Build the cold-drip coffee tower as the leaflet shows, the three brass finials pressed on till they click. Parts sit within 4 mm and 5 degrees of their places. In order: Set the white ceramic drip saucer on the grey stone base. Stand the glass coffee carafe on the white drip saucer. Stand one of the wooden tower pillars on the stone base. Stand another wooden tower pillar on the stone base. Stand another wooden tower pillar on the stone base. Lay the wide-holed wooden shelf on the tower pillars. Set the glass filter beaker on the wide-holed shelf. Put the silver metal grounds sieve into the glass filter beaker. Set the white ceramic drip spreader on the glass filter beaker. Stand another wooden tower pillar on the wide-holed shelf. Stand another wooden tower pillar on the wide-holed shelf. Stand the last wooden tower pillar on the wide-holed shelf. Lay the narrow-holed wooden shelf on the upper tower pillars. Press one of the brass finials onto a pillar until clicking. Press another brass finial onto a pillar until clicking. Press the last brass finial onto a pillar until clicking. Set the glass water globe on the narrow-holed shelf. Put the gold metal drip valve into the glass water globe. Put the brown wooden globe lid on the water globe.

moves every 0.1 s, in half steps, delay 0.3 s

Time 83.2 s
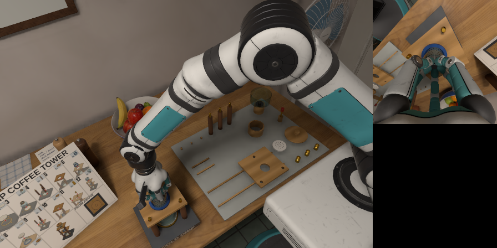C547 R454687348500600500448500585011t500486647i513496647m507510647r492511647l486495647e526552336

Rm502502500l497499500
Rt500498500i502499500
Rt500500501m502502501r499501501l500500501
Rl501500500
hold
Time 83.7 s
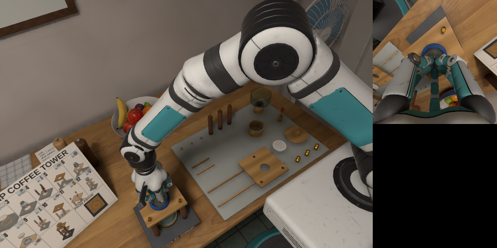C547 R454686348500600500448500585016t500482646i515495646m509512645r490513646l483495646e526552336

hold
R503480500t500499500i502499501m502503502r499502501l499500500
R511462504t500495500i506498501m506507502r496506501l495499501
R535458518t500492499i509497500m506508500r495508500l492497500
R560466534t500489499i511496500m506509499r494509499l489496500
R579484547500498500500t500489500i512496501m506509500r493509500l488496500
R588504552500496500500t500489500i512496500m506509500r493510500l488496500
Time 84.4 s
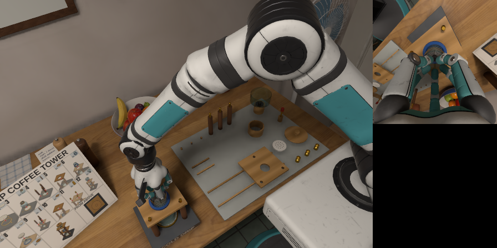C547 R455681349500600500447500585024t500480647i518494646m512517647r488516647l482494647e529550336

R591518553500494500500t500489500i511496500m507509500r493510500l488496500
R590524551t500489500i511496500m507510500r493510500l489496500
R590526551502496499500
R588528552502494499500i505499500l495499500
R588530552502494499500t500498500
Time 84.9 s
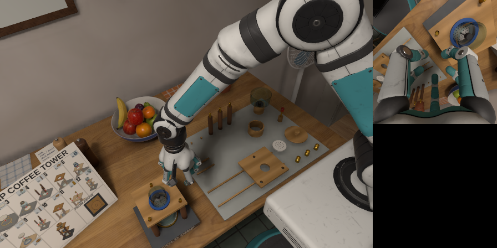C547 R477681362500600499445500583057t500463646i535488646m522529646r479530646l465488646e540542341

R588528552500496500500
R588528552500496500500
R590528551502496499500
R588530550502496499500
R587530551502494499500
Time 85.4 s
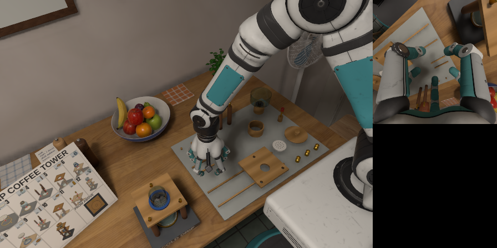C547 R500689377500600499441500581071t500456646i541487646m526535647r475535646l459487646e547540349

R588530552502494499500
R588528552
R590528551500496500500
R590530551500494500500
R588530552502494499500
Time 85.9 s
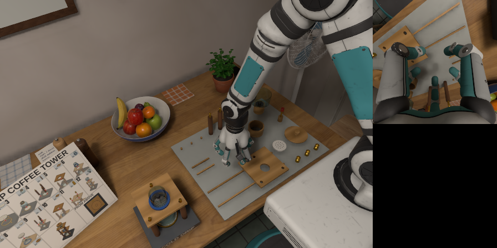C547 R524698391500600500437500578071t500456646i541487646m526535647r475535646l458487646e552542361

R588528552502496499500
R587528554503496500500
R588530552502496499500
R588530552502496499500
R588530552502496499500
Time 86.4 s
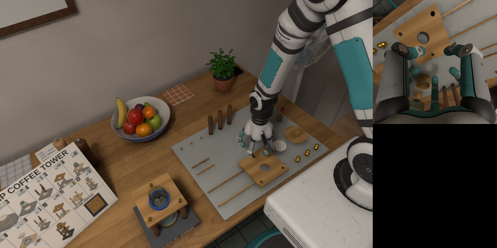C547 R547706405500600499434500575071t500456646i541487646m526535647r475535646l458487646e561547375

R584532551
R577536546502498499500
R555540533
R531538519
R513522507
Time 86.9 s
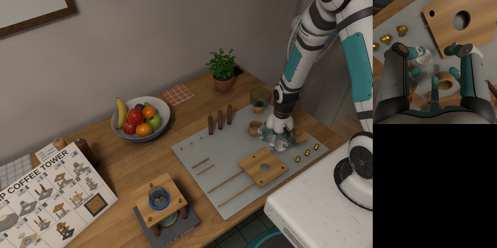C547 R570715419500600500431500573071t500456646i541487646m526535647r475535646l458487646e575554389

hold
hold
R500498497500500500500
hold
hold
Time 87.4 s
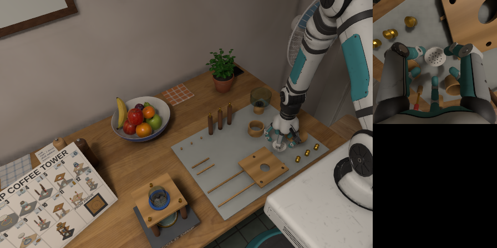C547 R576722423500600500431500572071t500456646i541487646m526535647r475535646l458487646e580561395

R500522500
R500542500
R502546499
R502536499
R500520497
hold
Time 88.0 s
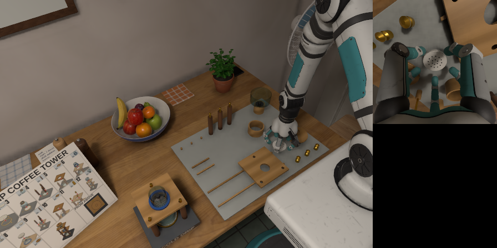C547 R576728424500600500431500572071t500456646i541487646m526535647r475535646l458487646e579565398

hold
Rt500501500i499500500m499498500r501499500l501500500
R502498499t500505500i495501500m497496500r503496500l505501500
Rt500508500i492503500m495493500r505493500l508502500
Rt500510500i490503500m494491500r506491500l510503500
Rt500501500i498501500m499498500r501498500l501501500
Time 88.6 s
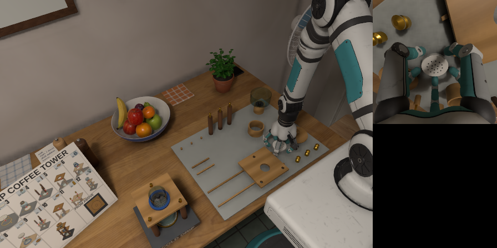C547 R576731423500600500431500572070t500457646i541487646m525535647r475535646l459487646e579569401

Rt500504499i494502498m496494498r504495498l506502498
Rt500508497i488504495m493490495r507490495l511504496
Rt500511496i485505494m491487494r509488494l514505494
Rl513504495
Rt500509497
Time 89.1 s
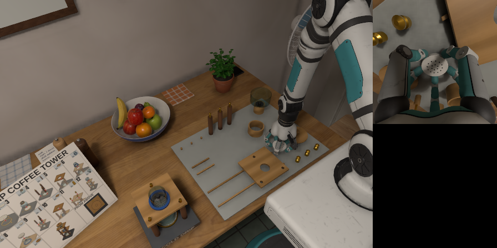C547 R576731423500600500431500572054t500464646i534489646m521528646r479528646l466489646e579569401

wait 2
R499480498
R496458495
R479442486
R458438473
R436446459
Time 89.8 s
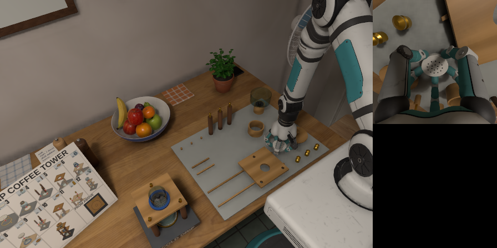C547 R576730423500600500431500572052t500465646i533489646m520527646r480528646l467489646e579568400

R422458450
R415464448
R415466448
R416466447
R416464447
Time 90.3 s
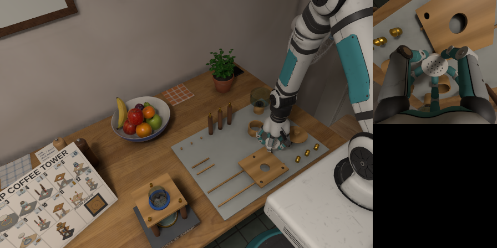C547 R563716415500600500431500572052t500465646i533489646m520527646r480528646l467489646e570555389

R416464447
R416466447
R416466447
R415464448
R415464448
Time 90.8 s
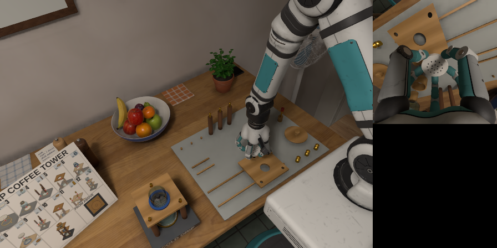C547 R540707401501600501431500572052t500465646i533489646m520527646r480528646l467489646e557548374

R416464449
R418464448
R415464448
R415464448
R416464449
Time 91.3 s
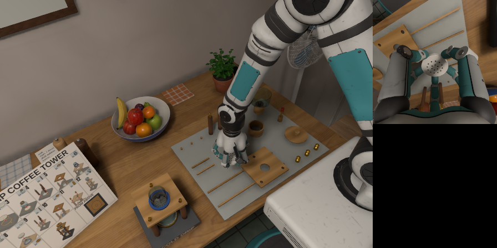C547 R516698387501600501431500572052t500465646i533489646m520527646r480528646l467489646e549543359

R418464448
R418464448
R418464448
R416466447
R416468447
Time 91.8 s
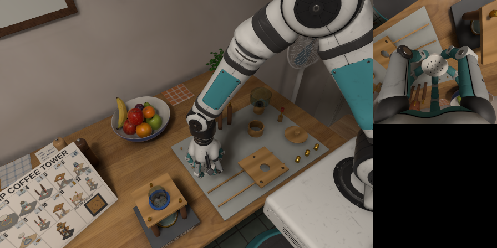C547 R493689372501600501431500572052t500465646i533489646m520527646r480528646l467489646e544541347

R416472447
R416480447
R419486450
R436492459
R456496471
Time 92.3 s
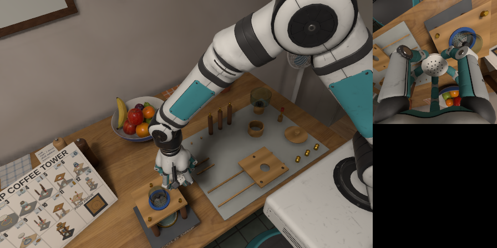C547 R470680358500600500431500572052t500465646i533489646m520527646r480528646l467489646e538543339

R479496483
R496496495
hold
hold
Rt500509496i487505495m491489495r507489496
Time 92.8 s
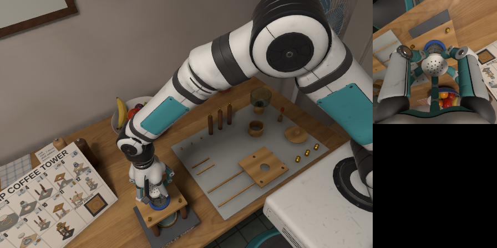C547 R454679348501600500431500572052t500465646i533489646m520527646r480528646l467489646e530549335

hold
hold
hold
hold
R504512499
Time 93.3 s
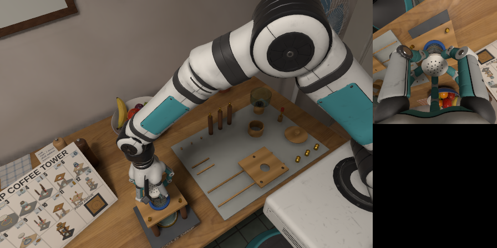C547 R454679348500600500431500572052t500466645i533490646m520528646r480528646l467489646e530549335

R504524499
R504524499
R502518499
R502514499
R503512500
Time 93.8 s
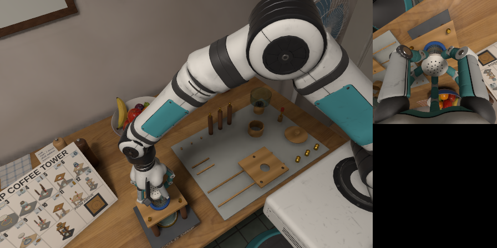C547 R454683348500600500431500572052t500466645i533490646m520528646r480528646l467489646e528550336

R504506499
hold
hold
R503500500
Rt500507498i490503497m494491497r506492497l509503497
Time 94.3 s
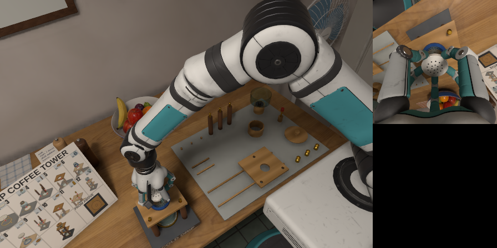C547 R454686348500600500431500572052t500466645i533490646m520528646r480528646l467489646e527552336

Rt500502499i497501499m498497499r502497499l503501499
Rt500499500i501500500m500501500r500501500l499500500
hold
Rt500499500m500501500r500501500
Ri501500500m501501500r499501500l499500500
Rt500497500i503499500m502502500r498502500l497499500
Ri503499500m502502500r498502500l497499500
hold
Rt500499500i502499500m502502500r498502500l498499500
R502494499t500498500i502499500r499502500
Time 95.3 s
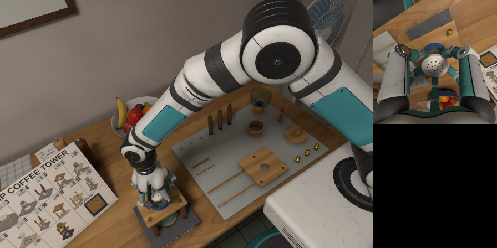C547 R454686348500600500431500572059t500462646i536489646m522531646r478530646l464488646e527552336

R503480500t500498501l498499501
R508462507t500500501i499500500m499499500r501499500l500500501
R518454529500502500500t500504500i495501500m497495500r503496500l504501500
R529458556500504500500t500508500i492502500m495493500r505493500l508503500
R540474578500508500500t500510500i490503500m494491500r506491500l510503500
R546490589500512500500t500505500i496501500m499499500r503497500l505502500
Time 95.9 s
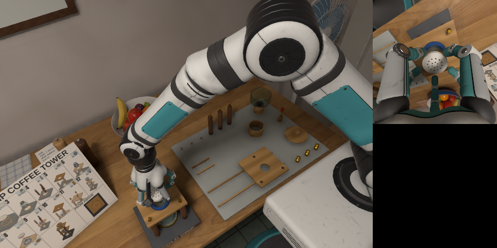C547 R455682349500600500431500572065t500459646i539488646m524533646r476533646l461487647e529550336

R547502593500516500500t500503499i495502498m496495498r504495498l506502498
R547508593502516499500t500501500i499500500m499499500r501499500l501501500
R548512592502516499500t500504501i497501501m498497501r502497501l504501501
R548514592500516500500t500503501m498498501r501498501l503501501
R548514592500516500500t500501500i499500500m499499500r501499500l502500500
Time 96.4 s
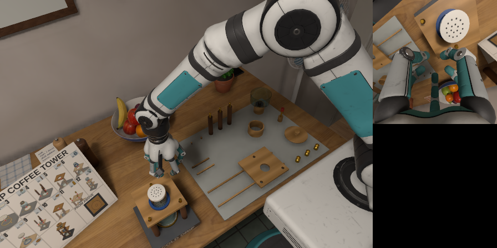C547 R464677370500600499438500578046t500469646i529490646m519525646r482525646l471490646e536546344

R547512593502516499500t500506498i492503497m495493497r505493497l508503497
R547512593503516500500t500501500i498501500m500499500r500499500l501500500
R547514593503514500500
R548512592500514500500l497499501
R547512591500516500500
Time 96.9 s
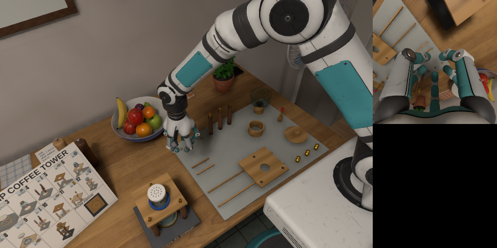C547 R476681395500600499450501587037t500473646i526491646m515521646r485521646l475492646e539548356

R545512592503516500500r500501500
R547514593503516500500i501500500
R548514592500516500500
R547514591500516500500
R546516589502512499500
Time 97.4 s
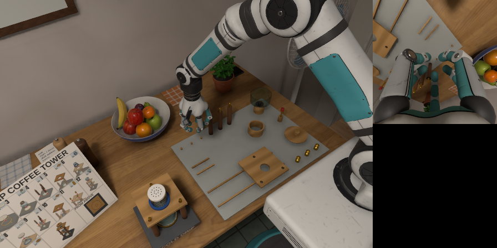C547 R488685421500600500463500593037t500473647i525492647m516521647r484521647l475492647e543553369

R543520583503510500500
R532528559
R518532532
R507522512
hold
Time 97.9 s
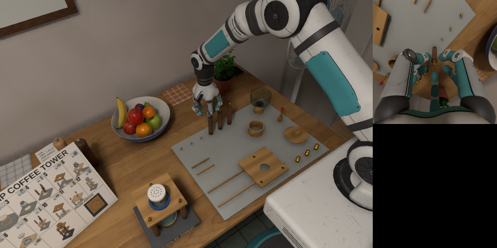C547 R501691447500600500476500597037t500473647i526492647m516521647r484522646l474492647e547563384

hold
hold
R503516500
R503534500
R503548500
